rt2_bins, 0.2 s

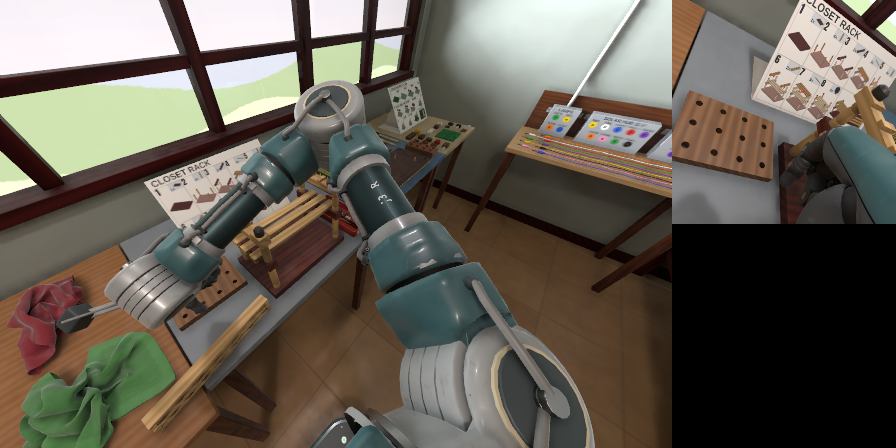R 485 -8 220, 3 -1 -100, 96 -29 3, 26, tips 15 18 124, 15 75 125, 6 43 74, -10 40 66, -21 39 59. Base. Camera 114 -58 669, 53 -48 -70, -67 -74 0

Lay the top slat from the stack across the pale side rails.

0 121 137 110 128 127 156 185 128 128 128 128 128 128 128 128 128 128 128 128 128 128 128 128 128 128
